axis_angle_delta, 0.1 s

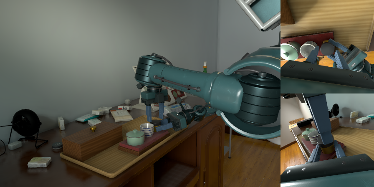R 510 -78 48, 60 78 -18, 79 -61 0, 41. L 512 -74 93, 0 0 -100, -35 -93 0, 53. Base. Camera -59 784 438, 59 -78 -22, -80 -59 -4

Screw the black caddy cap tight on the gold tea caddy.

right position: 0.0 0.0 0.0; rotation: -0.36 0.89 -0.27 0.1; gripper: 3.1
left position: 0.0 -0.1 0.0; rotation: 0.02 0.00 1.00 26.4
